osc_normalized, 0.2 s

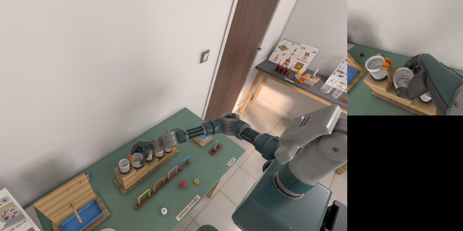R 609 118 156, -1 58 -81, 100 3 1, 54, tips 16 12 125, 21 82 126, 4 82 125, -12 75 122, -28 77 109. Base. Camera 138 408 1005, 47 -54 -69, -70 -71 8

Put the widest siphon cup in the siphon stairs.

[0.000, 0.000, 0.000, 0.000, 0.000, 0.000, -0.24, 0.001, -0.022, 0.000, 0.000, 0.020, 0.000, 0.000, 0.024, -0.002, 0.000, 0.023, 0.000, 0.000, 0.024, 0.000, 0.000, 0.000, 0.000]
